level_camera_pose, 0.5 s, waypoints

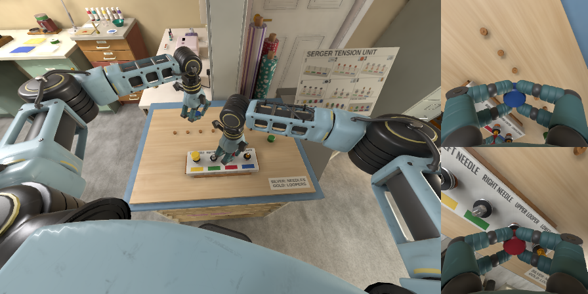R 39 487 280, 0 100 -1, 72 0 69, 2, tips 19 -9 107, 19 9 107, -19 11 108, -19 -11 108. L -95 445 441, 0 100 0, 56 0 83, 3, tips 19 10 107, 19 -10 107, -19 -11 107, -19 10 107. Base. Head 15 57. Camera 560, 0 84 55, 100 0 0
R510622320500600499572500569002t500500500i500500500m500500500r500500500 L476611360500600500556500583003t500500500i500500500m500500500r500500500 B500500500 E500500

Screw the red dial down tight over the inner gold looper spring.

R510622320500600500600500493002t500497500i500501499m500499498r500501498 L476611360500600500556500583000t500493495i500511492m500513489r500487489
